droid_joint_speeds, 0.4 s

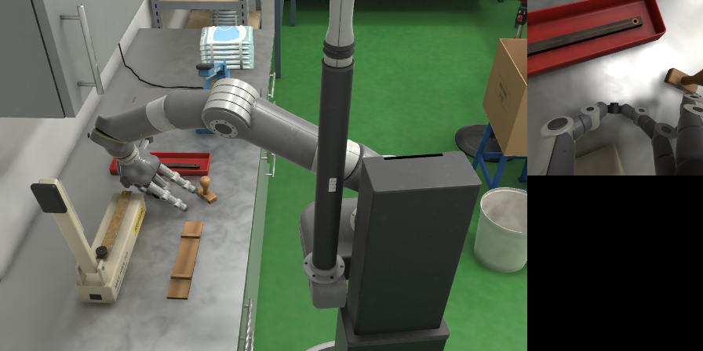R joints -83 55 -25 71 -21 76 163, 383 563 927, 26 -25 -93, -49 -87 10, 20, tips 0 -24 175, 30 113 167, 0 19 177, -30 114 166. Torso joints 776. Base. Camera -863 333 1980, 77 -5 -63, -8 -100 -2

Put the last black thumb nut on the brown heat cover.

[-0.02, -0.08, -0.03, -0.01, -0.04, 0.11, -0.06, 0.96, 0.000, -0.010, 0.006, 0.000, -0.004, 0.000, 0.000, 0.018, 0.008, 0.000, -0.015, 0.007, 0.000, 0.000, 0.000, 0.000]
